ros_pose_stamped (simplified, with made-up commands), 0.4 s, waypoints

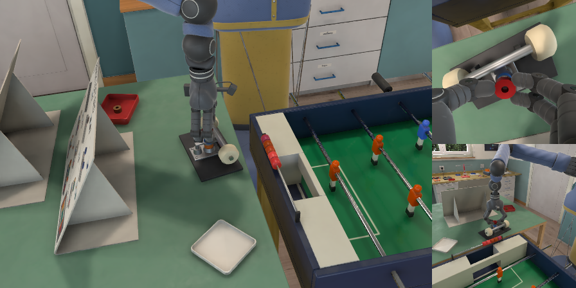R 751 -172 831, 1 1 -100, 99 -15 0, 21, tips 0 -23 158, 15 20 160, -15 20 160. Base. Camera 1699 -81 1576, -77 -6 -64, -2 100 -6
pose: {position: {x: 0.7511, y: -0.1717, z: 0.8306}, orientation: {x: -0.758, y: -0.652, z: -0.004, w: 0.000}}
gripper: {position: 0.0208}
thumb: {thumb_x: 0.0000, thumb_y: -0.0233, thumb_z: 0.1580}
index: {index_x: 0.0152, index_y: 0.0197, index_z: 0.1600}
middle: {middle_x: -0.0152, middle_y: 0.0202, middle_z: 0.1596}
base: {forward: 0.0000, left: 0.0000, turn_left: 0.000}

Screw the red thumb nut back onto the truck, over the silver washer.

pose: {position: {x: 0.7511, y: -0.1718, z: 0.8300}, orientation: {x: -0.751, y: -0.660, z: -0.003, w: 0.000}}
gripper: {position: 0.0264}
thumb: {thumb_x: 0.0000, thumb_y: -0.0267, thumb_z: 0.1583}
index: {index_x: 0.0152, index_y: 0.0232, index_z: 0.1603}
middle: {middle_x: -0.0152, middle_y: 0.0232, middle_z: 0.1599}
base: {forward: 0.0001, left: 0.0002, turn_left: 0.000}
